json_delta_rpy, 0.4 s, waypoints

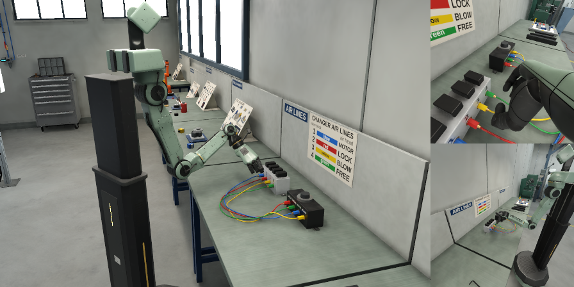R 570 -225 121, 43 -19 -88, -47 -88 -3, 19, tips 22 29 128, 23 82 130, 8 53 88, -13 49 78. Base. Camera -817 -1240 848, 68 66 -32, 69 -73 -3

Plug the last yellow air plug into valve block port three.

{"arm": {"position": {"x": -5.1, "y": 1.5, "z": 6.6}, "rotation": {"roll": -1.1, "pitch": -1.7, "yaw": 0.3}, "grip": 0.27, "thumb": {"thumb_x": -0.5, "thumb_y": -8.2, "thumb_z": 3.0}, "index": {"index_x": -1.1, "index_y": 8.9, "index_z": 2.1}, "middle": {"middle_x": 0.0, "middle_y": 0.1, "middle_z": 1.1}, "ring": {"ring_x": 0.0, "ring_y": -1.1, "ring_z": 1.5}}, "base": {"forward": 0.2, "left": 0.0, "turn_left": 0.0}}
